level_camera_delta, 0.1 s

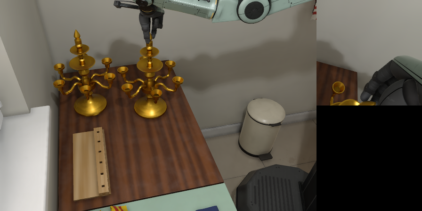R -34 621 1080, 0 100 0, 24 0 97, 20, tips 19 36 149, 31 75 150, 8 75 150, -13 51 68. Base. Camera 1009, 0 68 74, 100 0 0

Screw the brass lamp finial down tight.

R501501500500478500502t500499500i500502500m500501500r500499501 B500500500
